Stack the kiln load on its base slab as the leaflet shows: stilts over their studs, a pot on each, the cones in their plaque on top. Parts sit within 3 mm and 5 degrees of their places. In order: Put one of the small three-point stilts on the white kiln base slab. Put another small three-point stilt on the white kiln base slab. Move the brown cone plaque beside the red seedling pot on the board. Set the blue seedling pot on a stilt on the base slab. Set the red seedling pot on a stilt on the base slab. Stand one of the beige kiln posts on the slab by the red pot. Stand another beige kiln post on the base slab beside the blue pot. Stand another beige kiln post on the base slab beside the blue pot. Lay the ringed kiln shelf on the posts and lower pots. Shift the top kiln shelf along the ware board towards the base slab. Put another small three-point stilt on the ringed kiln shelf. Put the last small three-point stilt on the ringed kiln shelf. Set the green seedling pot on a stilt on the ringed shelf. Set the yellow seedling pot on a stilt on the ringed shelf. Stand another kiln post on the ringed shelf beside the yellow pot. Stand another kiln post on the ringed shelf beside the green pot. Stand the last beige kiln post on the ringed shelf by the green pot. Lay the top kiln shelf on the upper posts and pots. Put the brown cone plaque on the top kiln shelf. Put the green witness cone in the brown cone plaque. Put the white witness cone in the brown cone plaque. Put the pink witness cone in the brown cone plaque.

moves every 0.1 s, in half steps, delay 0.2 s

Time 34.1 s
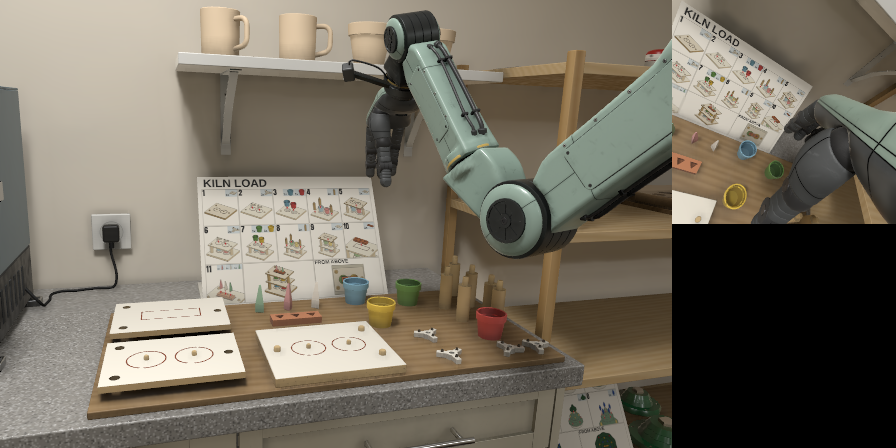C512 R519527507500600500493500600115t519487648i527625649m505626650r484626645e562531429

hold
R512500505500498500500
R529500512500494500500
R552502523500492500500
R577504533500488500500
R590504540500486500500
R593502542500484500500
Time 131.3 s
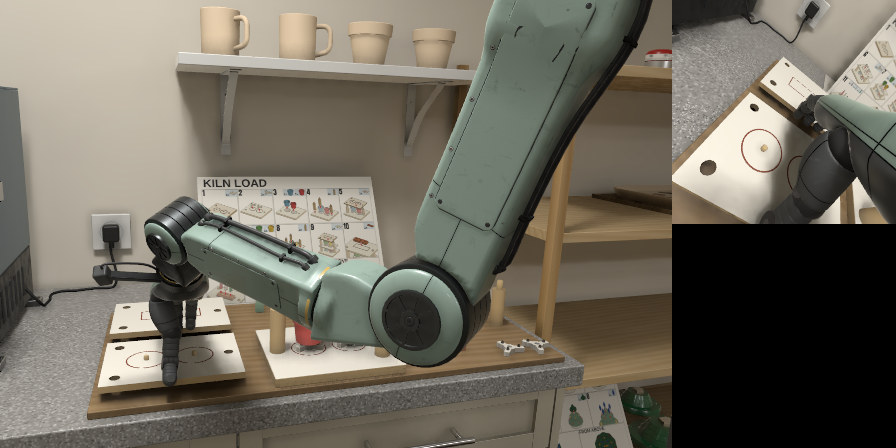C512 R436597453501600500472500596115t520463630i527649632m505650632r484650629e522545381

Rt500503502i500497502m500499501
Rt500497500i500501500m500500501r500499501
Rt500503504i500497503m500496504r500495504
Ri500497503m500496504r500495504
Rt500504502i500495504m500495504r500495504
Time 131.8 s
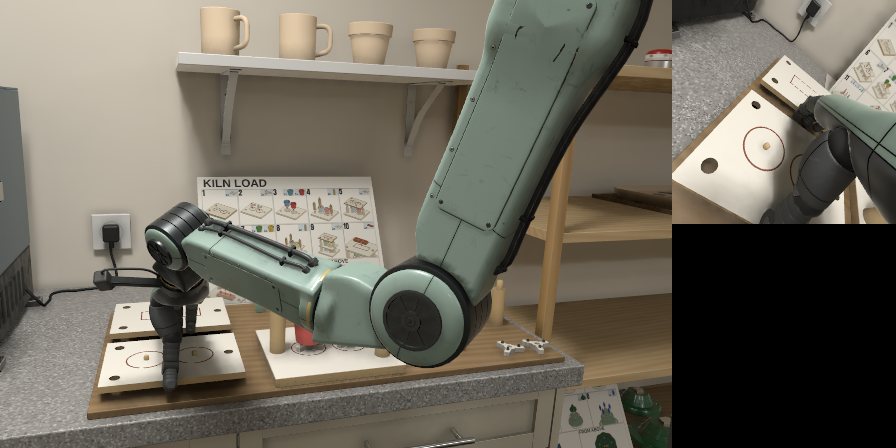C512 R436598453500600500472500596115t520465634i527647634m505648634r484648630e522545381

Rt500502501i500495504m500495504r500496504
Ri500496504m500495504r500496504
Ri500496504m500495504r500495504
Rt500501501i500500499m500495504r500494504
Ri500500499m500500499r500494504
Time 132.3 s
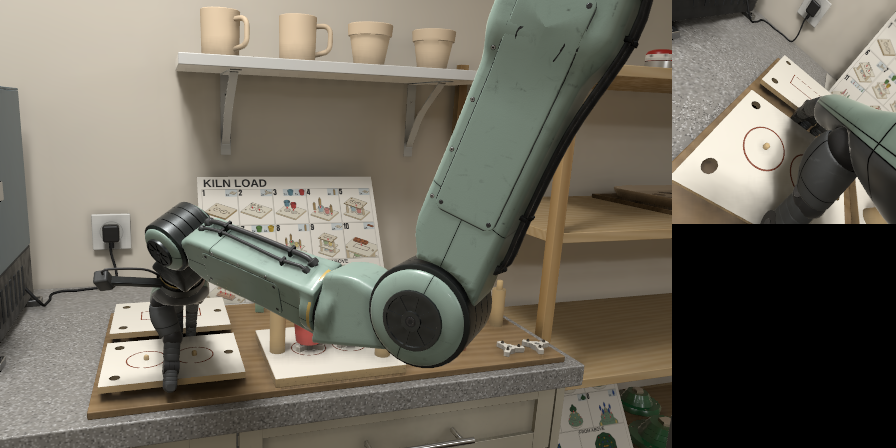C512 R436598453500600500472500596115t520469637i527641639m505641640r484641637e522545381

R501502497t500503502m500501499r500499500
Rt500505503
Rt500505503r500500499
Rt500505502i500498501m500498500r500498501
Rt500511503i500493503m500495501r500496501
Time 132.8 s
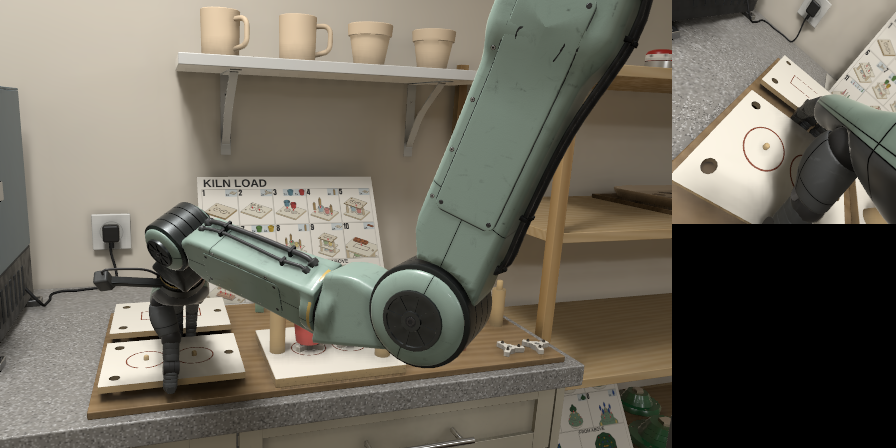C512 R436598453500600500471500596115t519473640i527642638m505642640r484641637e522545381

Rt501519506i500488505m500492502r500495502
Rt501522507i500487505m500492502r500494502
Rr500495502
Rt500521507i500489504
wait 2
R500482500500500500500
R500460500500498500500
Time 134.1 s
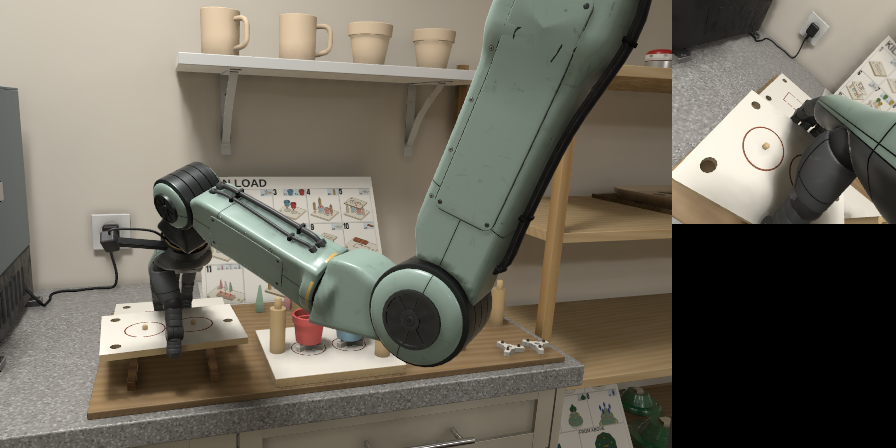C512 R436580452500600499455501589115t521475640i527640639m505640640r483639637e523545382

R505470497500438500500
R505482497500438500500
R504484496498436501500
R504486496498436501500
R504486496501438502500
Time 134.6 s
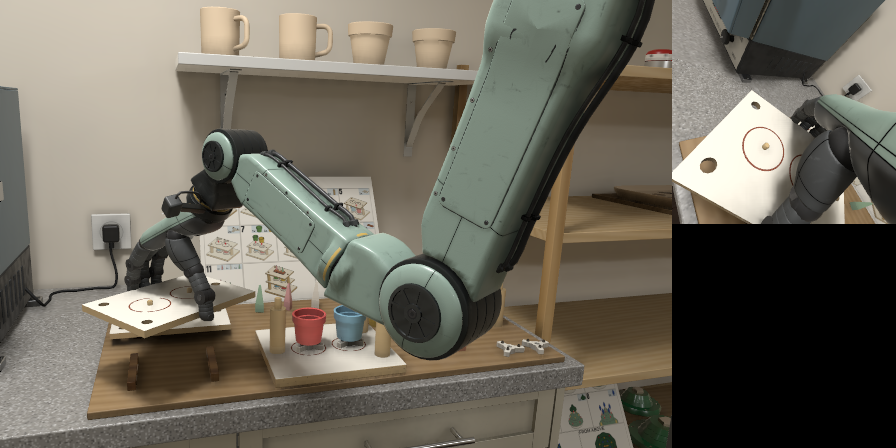C512 R437572451501600500413501549115t520475640i527640639m505640640r484639637e525545386

R504486496501438502500
R504486496498438501500t497519506
R504486496497438499500
R504486496499438498500
R504486496500438500500
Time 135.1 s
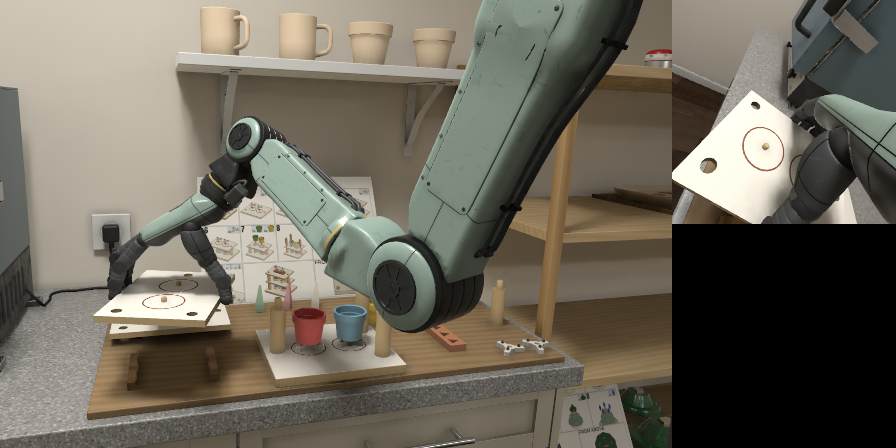C512 R438570450500600500401500490115t520475640i527640639m505640640r484639637e521541397

R504488496498438501500
R504488496497440499500
R504486496499446498500
R503488496500460500500
R503490496500474500500
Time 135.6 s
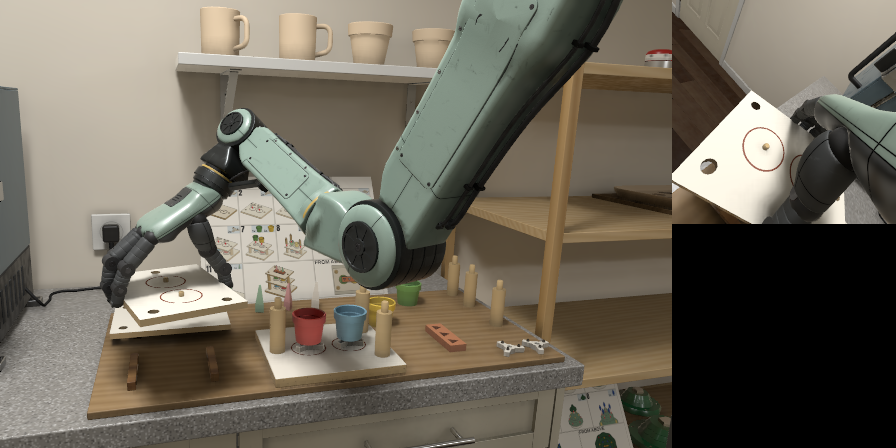C512 R440567448500600500423500436115t519475640i527639639m505640640r484639637e513534408

R503492496499486498500
hold
hold
hold
R499516503500510500500
R497540504501518502500t499518506m500492502r500493503
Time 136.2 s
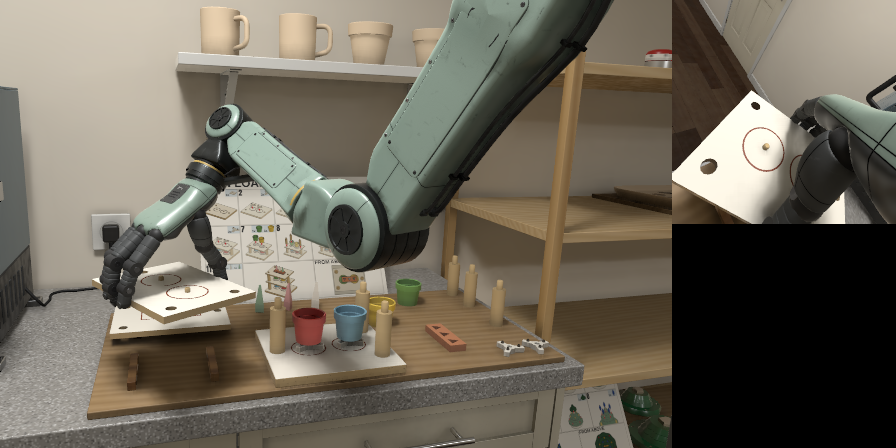C512 R440566448500600500432500427115t519475640i527639639m505640640r484639637e510531410

R497562504501526502500
R496576506500532500500
R496582506500530500500
R498578505501524502500
R499564503502514504500
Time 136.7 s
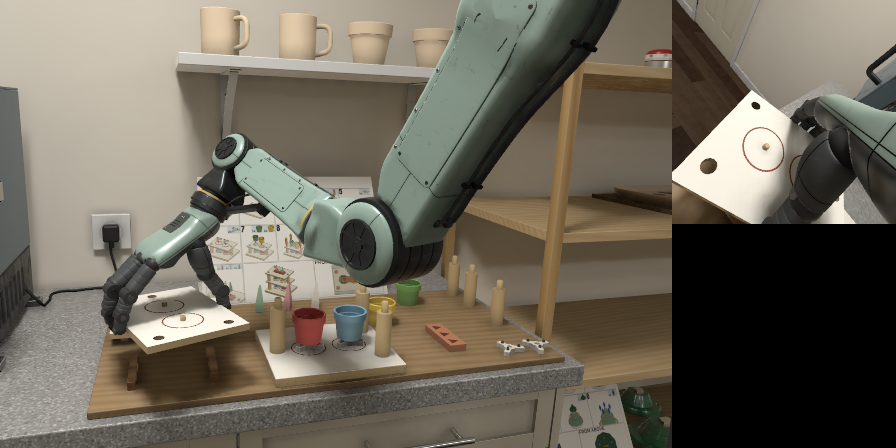C512 R439582449501600499417500444115t520474640i527639639m505639641r483639638e515536405

R500546500
R502528499503502501500
R502514499
R500504500
hold
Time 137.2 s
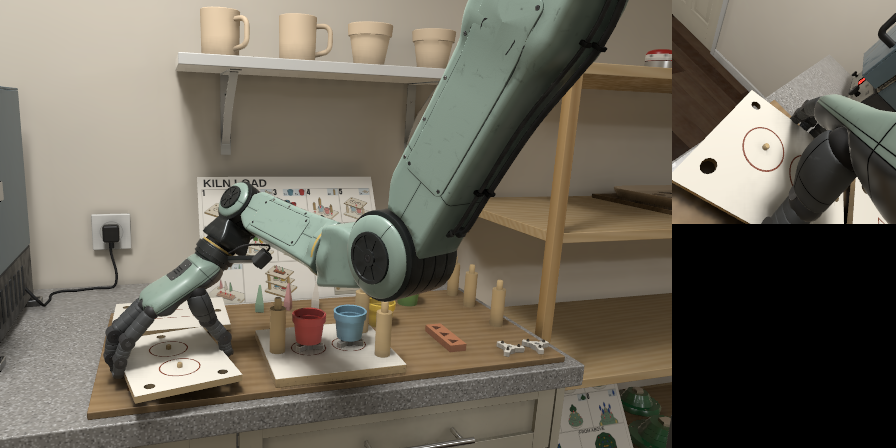C512 R439597450500600499412500452115t520474640i527639639m505639641r483639638e517538403

hold
R500502500t499509503i500496502m500497501r500496501
Rt499500500i500500501m500500501r500500501
Rt499500500i500501500m500501500r500501500
R500500500t498499499i500500499m500501499r500501499
Rt499499499i500500498m500501498
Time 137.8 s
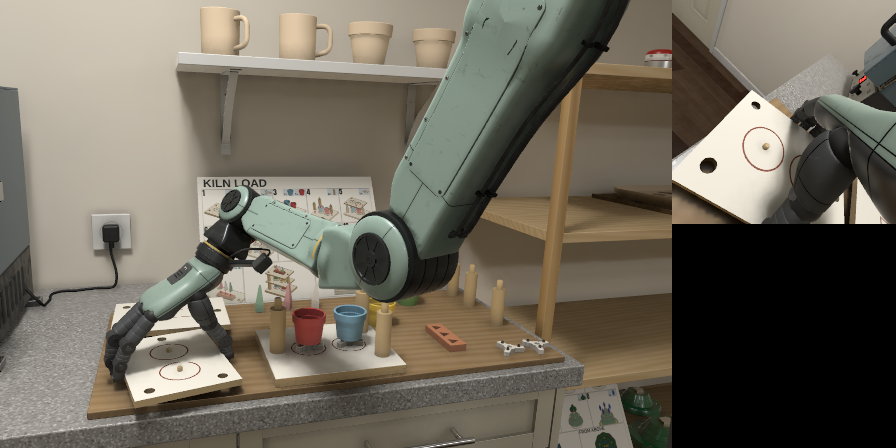C512 R439598450499600500413500452115t520473640i527641639m505640641r483640638e517538403

Rt501498498i500501498m500501498r500501498
Rt499494497i500505496m500505496r500504496
Rt498491492i500509493m500507494r500508493
Rt499493493m500507495r500509493
Rt500498497i500504498
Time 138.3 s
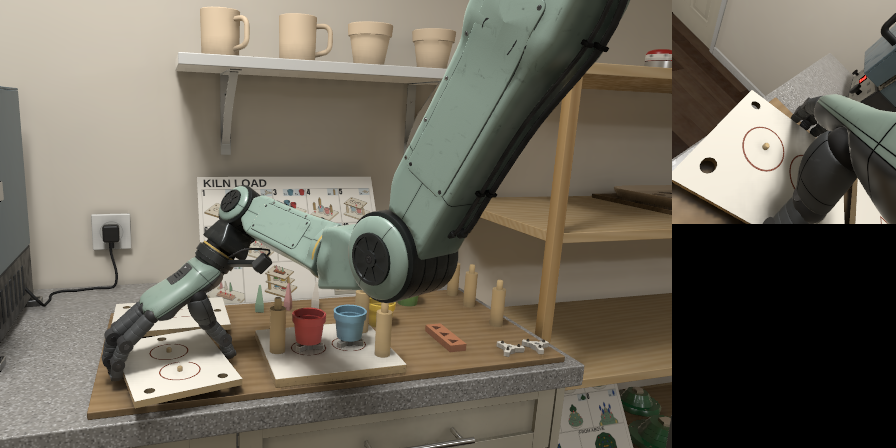C512 R439598450500600500413500452115t519466636i527646634m505645636r483644633e517538403

R500494500t501500500i500500501
R500482500
R502470499
R502462499
R500462500
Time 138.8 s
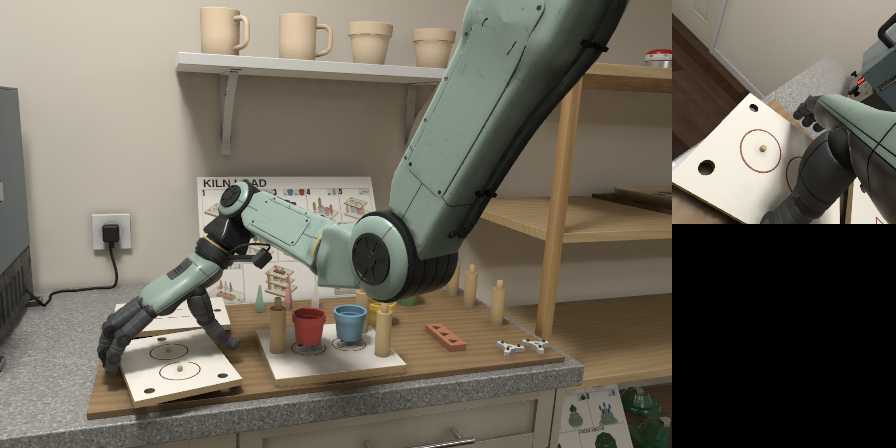C512 R439594450500600500413500451115t520463632i527649632m505649633r483650628e517538403

R498470501
R500482500
hold
hold
hold
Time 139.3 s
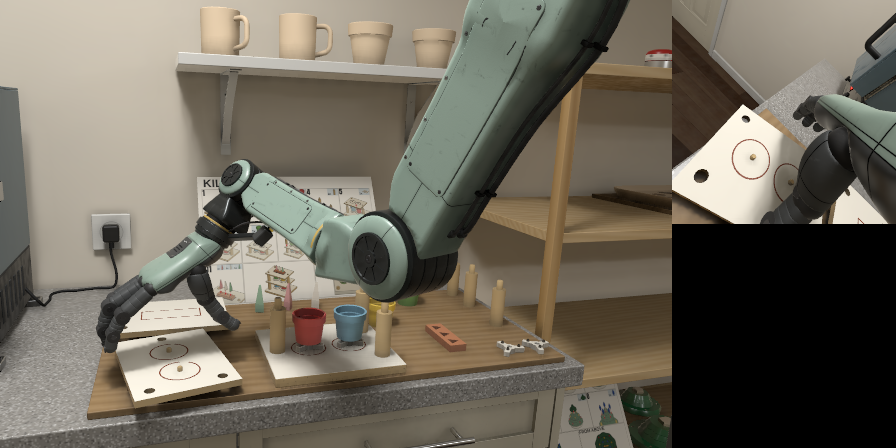C512 R439587450500600500413500452115t520463632i527649633m505649633r483650628e517538403

hold
R500498500498512501500
R498498501498528501500
R498500501500544500500
R499500498502554499500
R500500500502562499500
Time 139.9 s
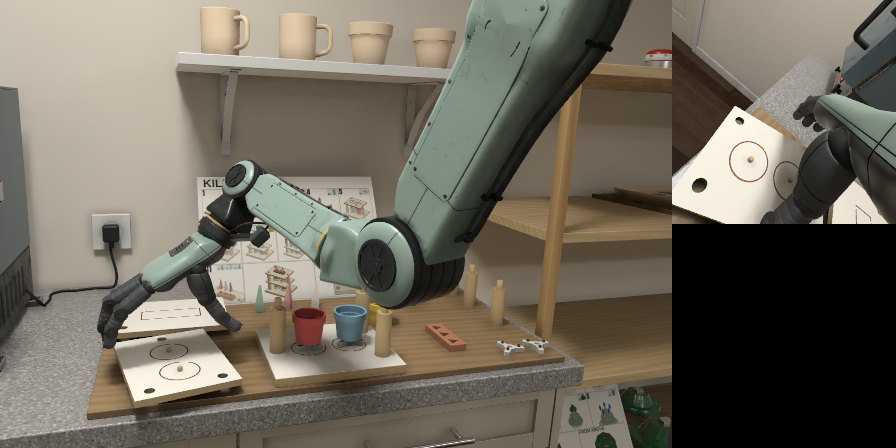C512 R438587450500600499405499470115t520463632i527649633m505649633r483650628e520540399

R500500500500566500500
R498502501500566500500
R498502501501564502500
R498500501503562501500
R498500501502560499500
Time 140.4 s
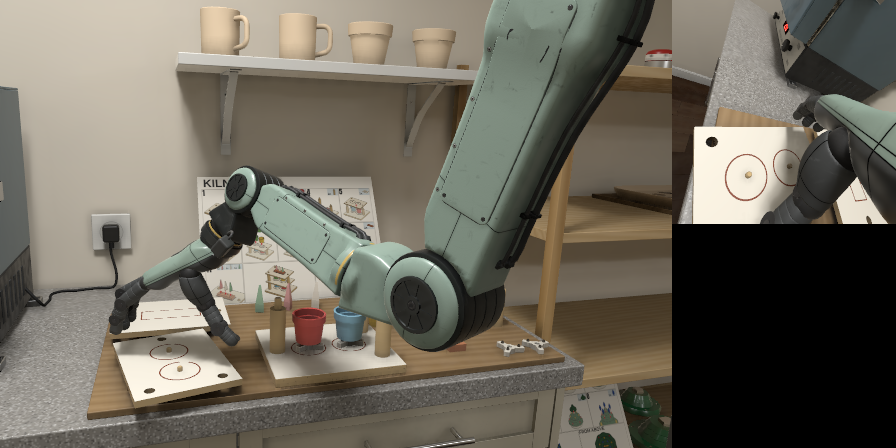C512 R438587451500600499405500531115t520463632i527649633m505649633r483650628e528546386

R498500501502560499500
R498500501502560499500
R498500501502558499500
R498500501502558499500
R498500501500560500500
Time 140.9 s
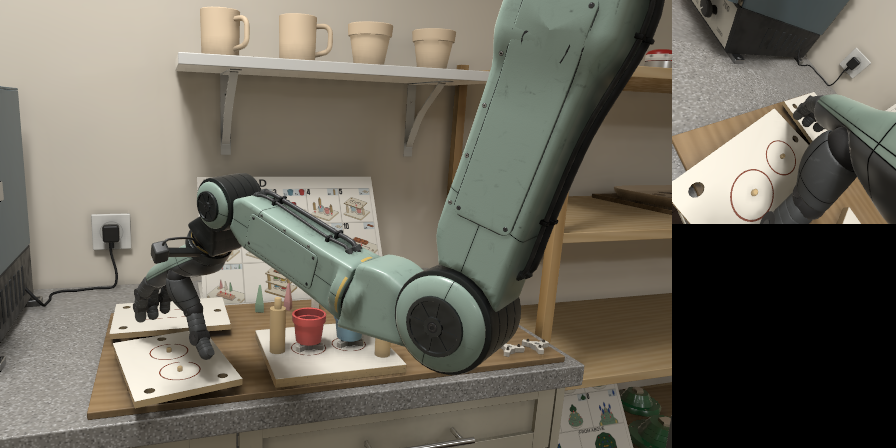C512 R438587451500600499438500579115t520463632i527649633m505649633r483650628e528547380

R498500501499562498500
R498502501501564497500
R496500502501566497500
R498500501499566498500
R498500501499564498500
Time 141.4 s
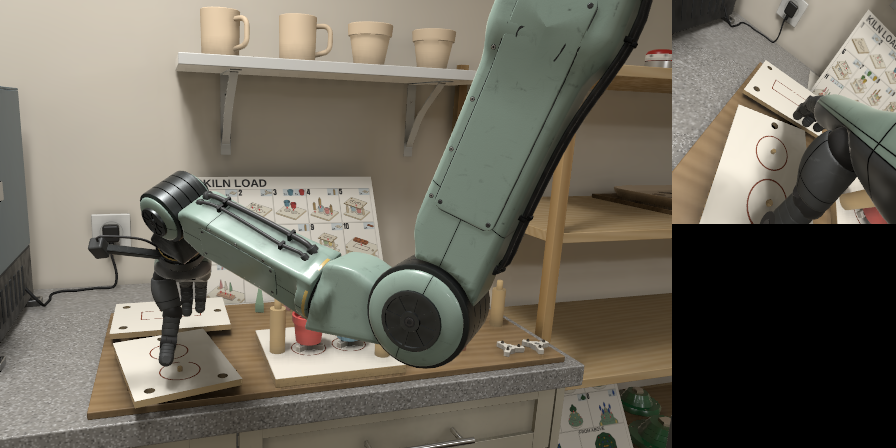C512 R437587452499600500495500600115t520463632i527649633m505649633r483650628e519544381

R498500501501564497500
R498500501500566496500
R498500501498566496500
R496500502497564499500
R498500501499560498500
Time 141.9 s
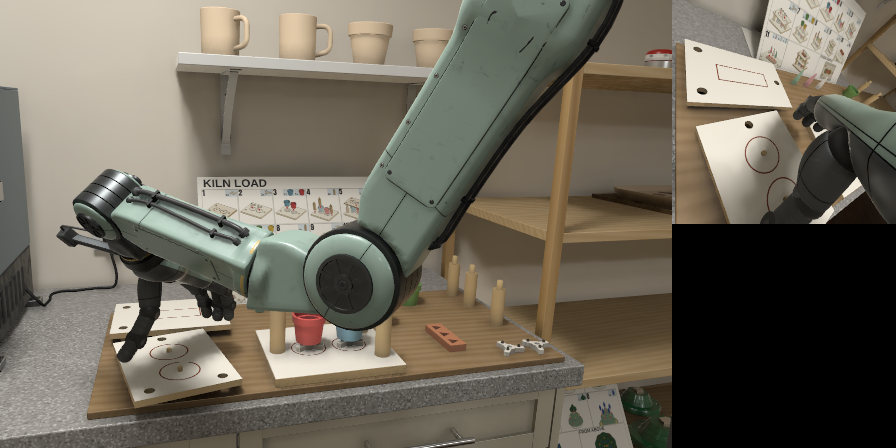C512 R437587452499600500556500583115t520463632i527649633m505649633r483650628e502536387

R501498502499554498500
R498504501497542499500
R498518501497528499500
R500522500499514498500
hold
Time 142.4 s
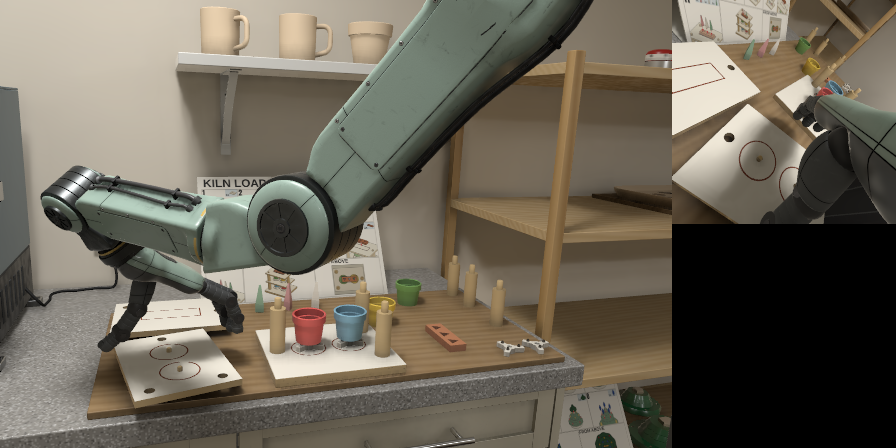C512 R437589452500600500587500550115t520463632i527649633m505649633r483650628e489526395

hold
hold
hold
R500516500501500502500
R500532500
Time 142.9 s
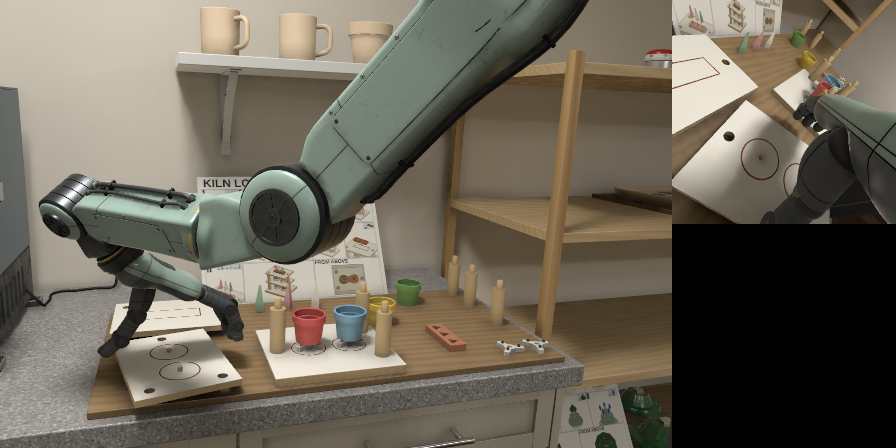C512 R437591452500600500588500548115t520463632i527649633m505649633r483650628e488525395

R502534499
R500524500
R499512498
hold
R500500500
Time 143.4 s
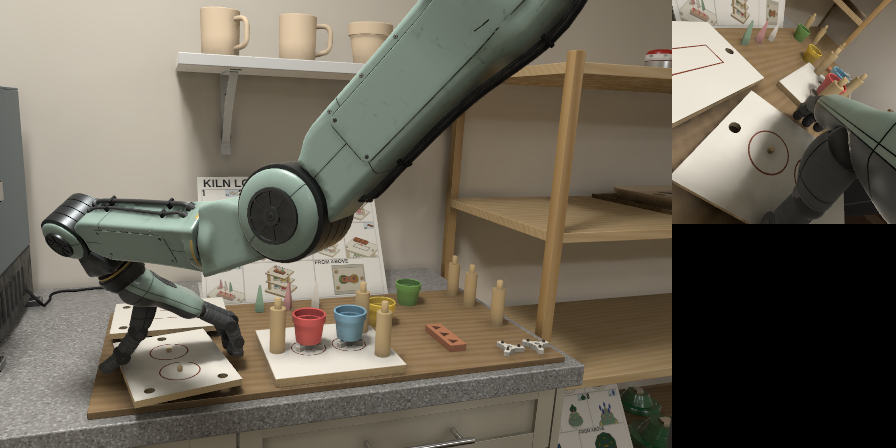C512 R437598452500600500588500548115t520463632i527649633m505649633r483650628e488525396

Rt500501502i500498502m500498502r500498502
Rt500505505i500495505m500495505r500495505
Rt500505504i500494504m500495504r500495505
Ri500493505m500494505r500494505
Rt500502501i500494504m500494504r500493505
Rm500494504r500493504
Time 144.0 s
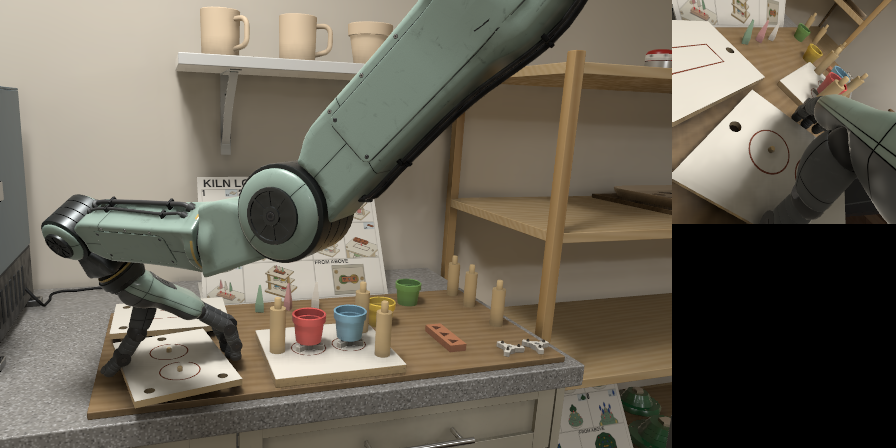C512 R437598452500600500588500548115t520467636i527643637m505645638r483646633e488525396

Rt500501501i500501500m500494504r500494504
Rt500501501i500501499m500499500r500499500
Rt500503502m500501499
Rt500505502
Rt500505503
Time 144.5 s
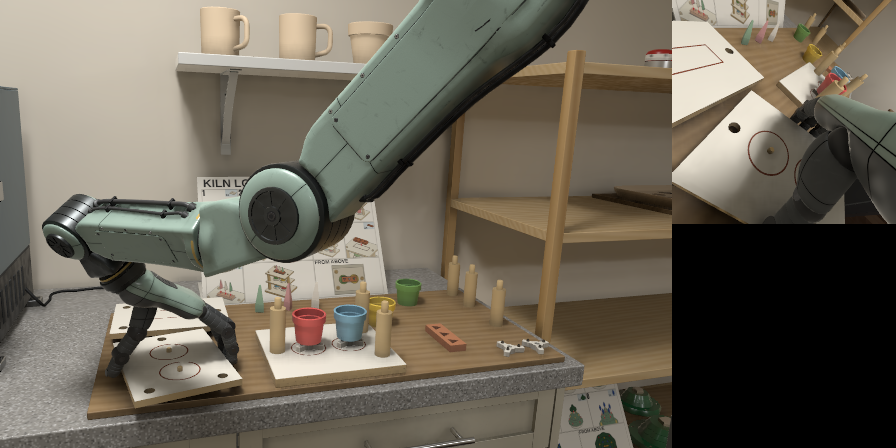C512 R437598452500600500588500548115t520470638i527642639m505640642r483639637e488525396

Rt500505502i500497501m500497501
Rt500512504i500492503m500494501r500498501
Rt500520506i500488505m500491502r501496501
Rt500523507i500488505m500491502r501496502
Rt500522507
hold
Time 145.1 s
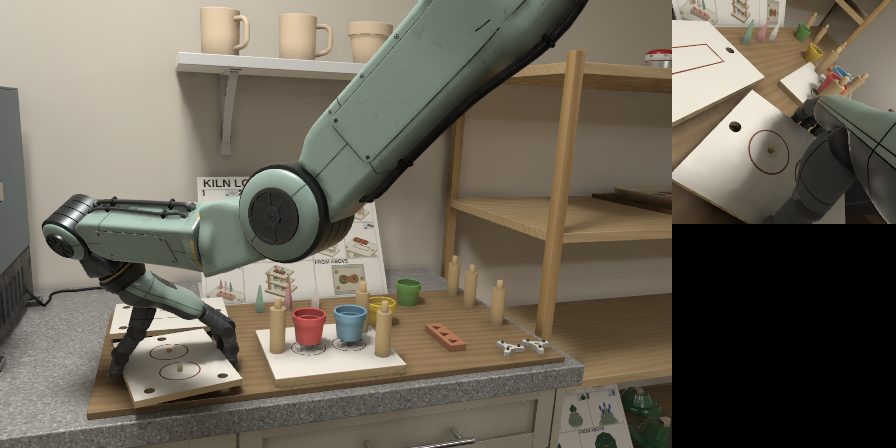C512 R437598452500600500588500548115t520475640i527640639m505640641r484640637e488525396

Rr500495502
hold
R500498500
R503482501500498500500
R508464503500492500500
R514448506500484500500
R524440508500476500500
R530434507500472500500
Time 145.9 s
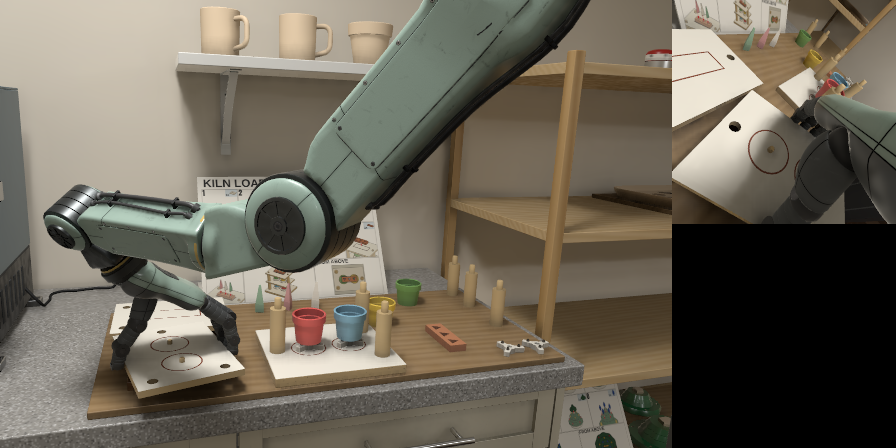C512 R438592453500600500584500554115t521475640i527640639m505640641r484639637e492528394

R533434508500470500500
R535434511500468500500t498520506m500491502
R543438514500462500500
R553446516502458499500
R569462521502454499500
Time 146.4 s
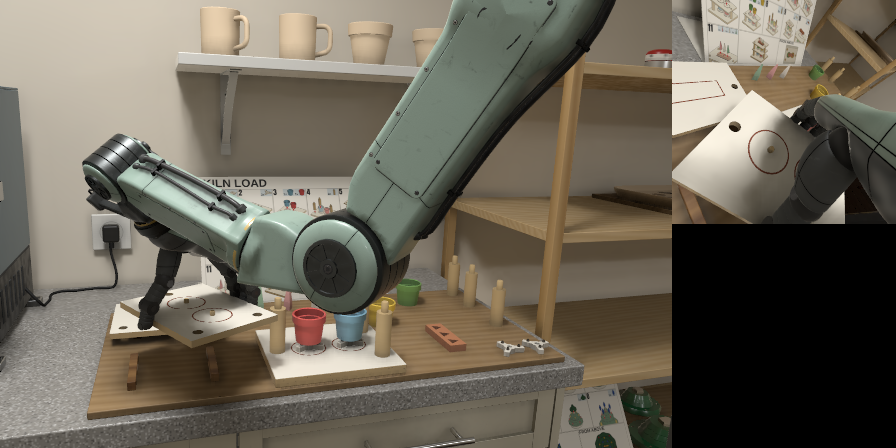C512 R448574456499600499563501578115t520475640i527640639m505639641r484639637e506538389

R579476523499450498500
R582484526500446500500
R580488529502442499500
R578492530502442499500
R573492528502444499500
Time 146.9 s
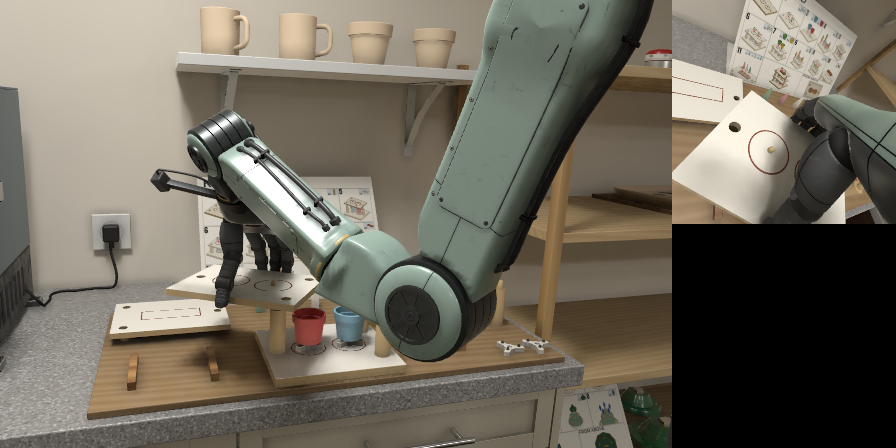C512 R469568463499600499517501599115t520475640i527640639m505639641r483639637e528546382

R573494528503450501500
R579496527501456502500
R574498523500472500500
R564500515502488499500
R542512508
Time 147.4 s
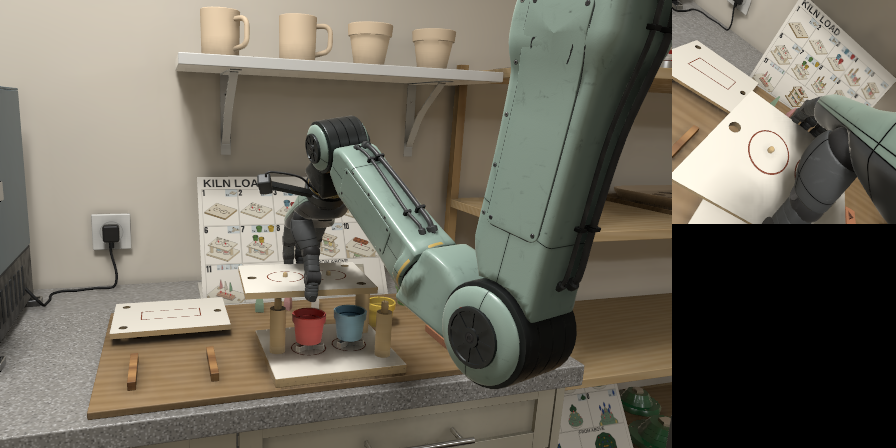C512 R490568470499600499473501596115t520475640i527639639m505639641r483639637e541549377

R520520503
R507516501
hold
hold
hold
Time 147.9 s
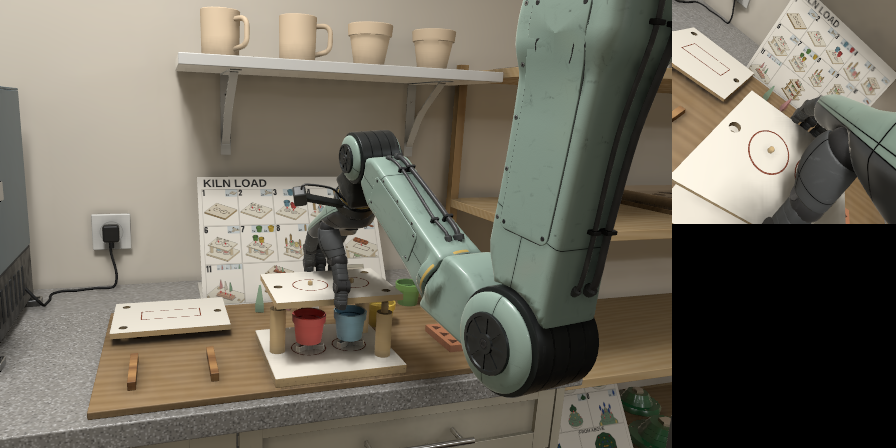C512 R496572472499600499471500596115t520475640i527639639m505639641r483639637e544549374

hold
R499502498
R500508500500498500500t499519506i500490504m501491503
R500510500
R500510500
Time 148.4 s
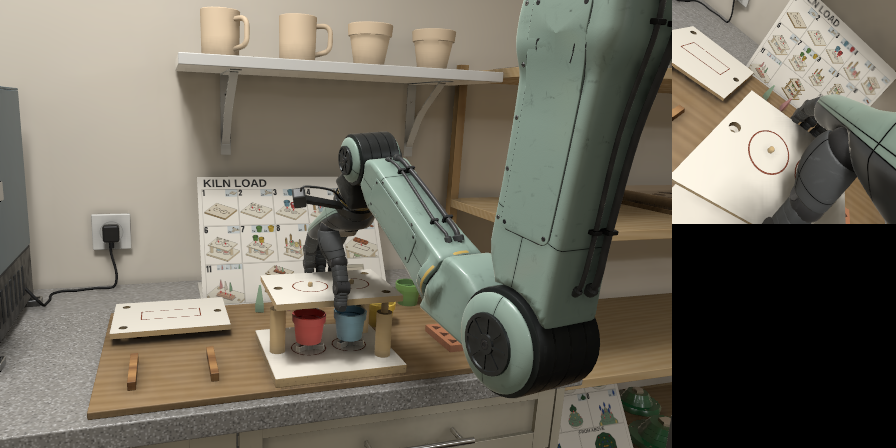C512 R496573472499600499471501596115t520475640i527639639m505639641r483639637e544549373

R502512499
R502512499
R500512500
R500510500
R501504497
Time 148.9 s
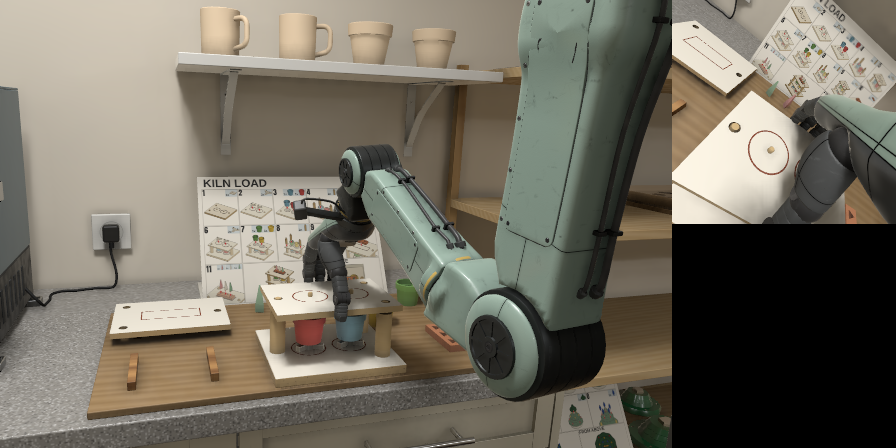C512 R496577472499600499471500596115t520475640i527639639m505639642r484639637e545549372

hold
hold
R500498500
R500500500t499514505i499493503m500493502
Rt500505502i500498501m500498501r500499501
R500500500500500500500t500500499i500501500m500501500r500501500
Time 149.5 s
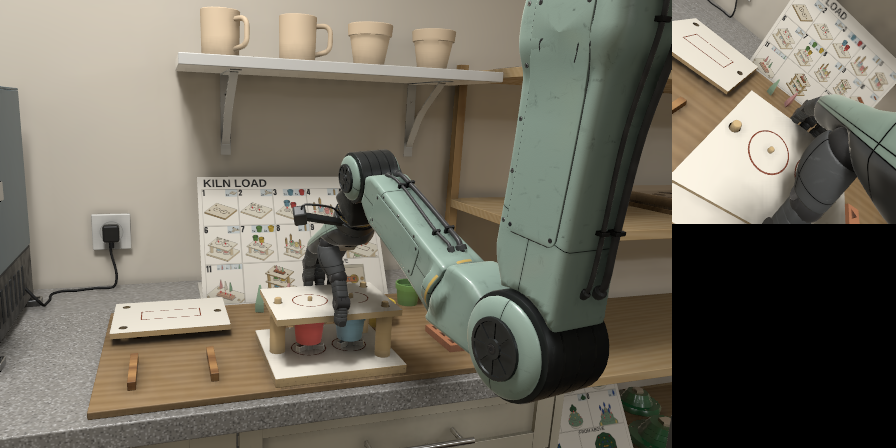C512 R496578472499600500471500596115t520474640i527639639m505639642r484639637e545549371

Rt499500499i500501499m500501499r500501499
Rt497499499r500501499
Rt499498500i500500499m500501499r500501498
Rt499497498i500503497m500503497r500503497
Rt500492495i500508493m500508492r500507494
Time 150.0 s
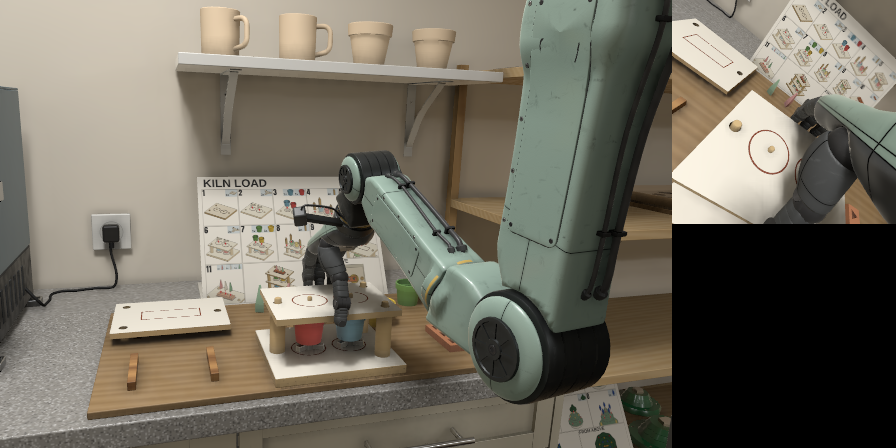C512 R496579472499600500471500596115t519473639i527641638m505641641r483641636e545549371

Rt498490492i500509493r500508494
Rt500493493i500505496
R500498500t501499497i500501500
R500488500t501500500i500499501
R502476499
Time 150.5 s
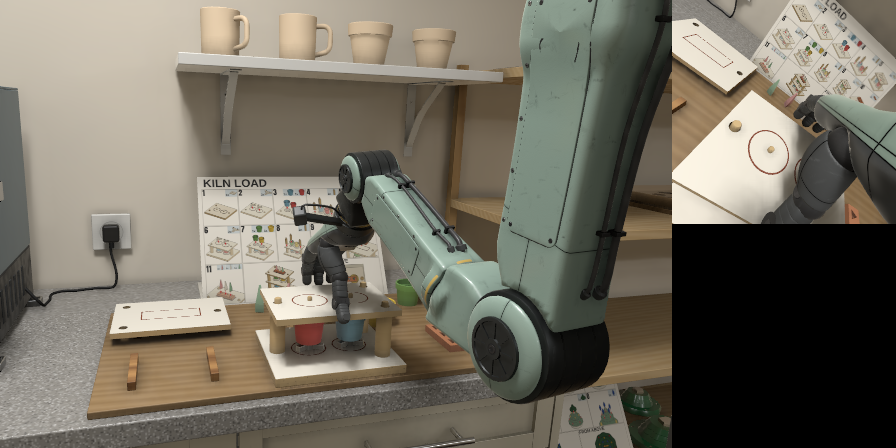C512 R496578472499600500471500596115t519463631i527650631m505649633r483649629e545549371

R502466499
R500460500
R498466501
R498476501
R500488500
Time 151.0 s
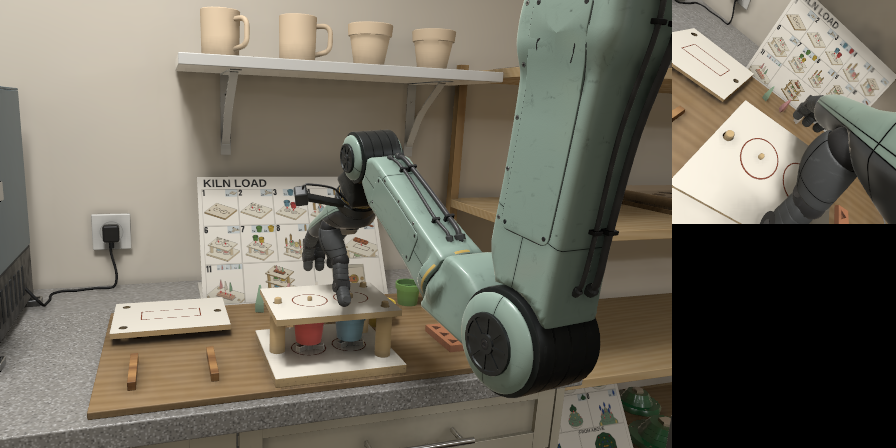C512 R496570472499600500471500596115t519463632i527649632m505649633r483650629e543549374

hold
hold
R480502505
R458506515
R434510524
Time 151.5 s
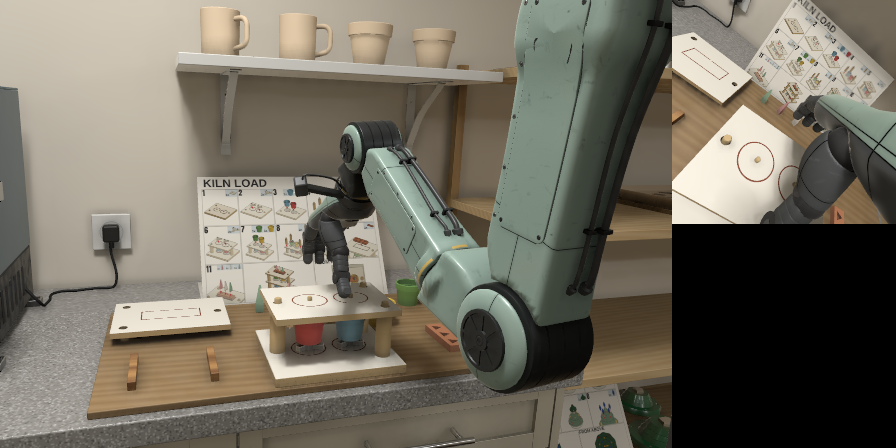C512 R494568472499600500471500596115t519463632i527649632m505649633r483650629e543549376

R416514529
R406514532
R403514534
R403514534
R401514534
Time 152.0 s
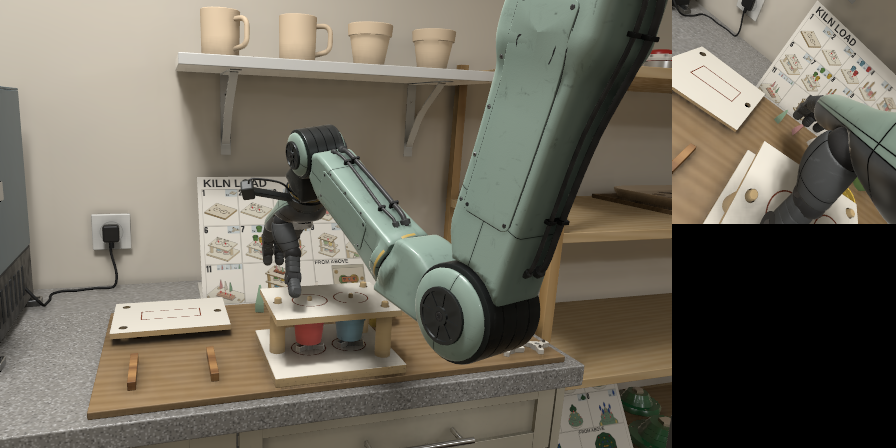C512 R472572480500600499471501596115t519463632i527649632m505649633r483650629e532546388

R401514534
R401514534503500501500
R404514535
R403514534
R408516531
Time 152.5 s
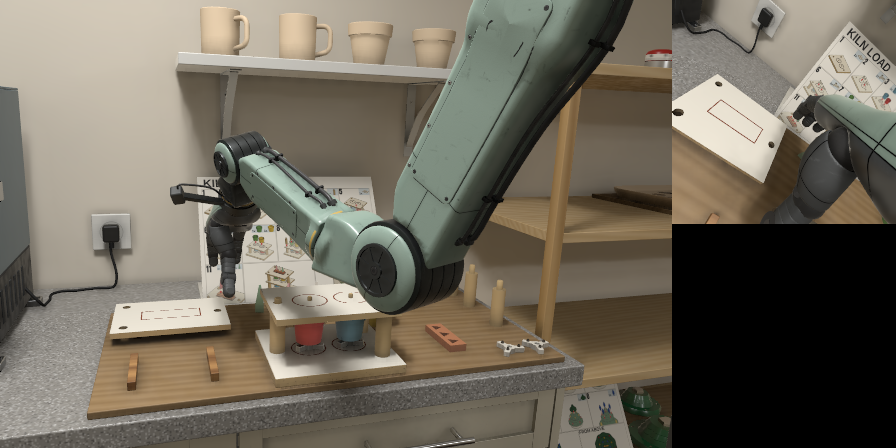C512 R444576490501600499471501596115t519463632i527649632m505649633r483650629e514537402

R416520529
R434536524
R451550518
R471552510
R488542504
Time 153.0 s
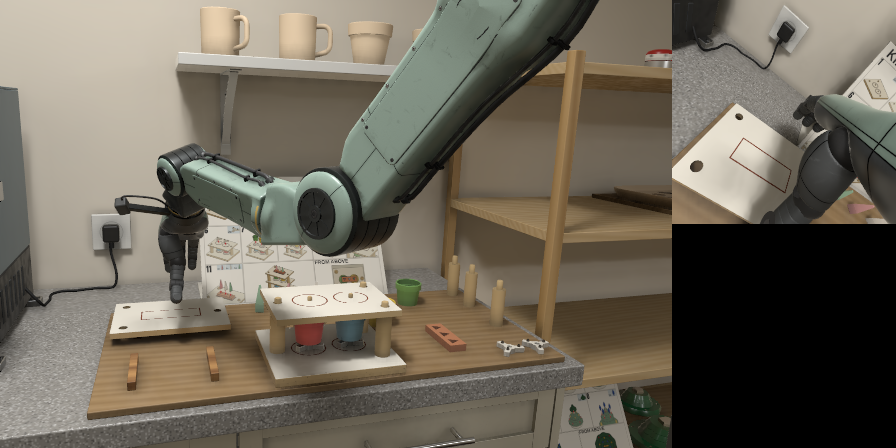C512 R423585497501600499471501596115t519463632i527649632m505649633r483650629e499525411

R498526501
hold
hold
hold
R501516502
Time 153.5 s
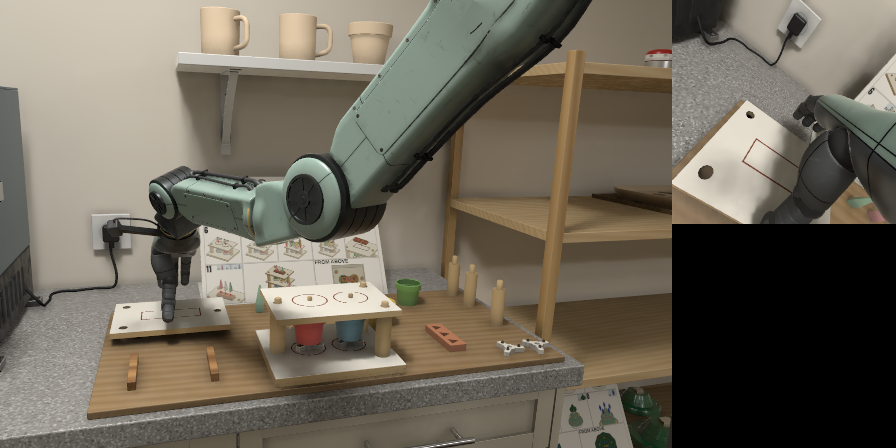C512 R422591498500600500471500596115t519463632i527649632m505649633r483650629e498524412

R501532502
R502532499
R500524500500502500500
R500514500
hold
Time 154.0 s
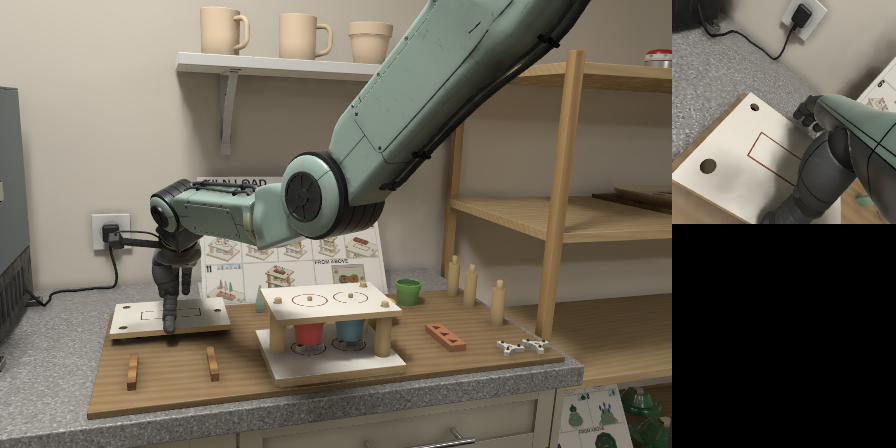C512 R422597498500600500471500596115t519463632i527649632m505649633r483650629e497522413

hold
Rt500501502i500499501m500499501r500498502
Rt500505505i500495504m500496504r500494505
Rm500496504
Rt500504503i500495504m500495504r500494504
Ri500496504m500495504r500495504
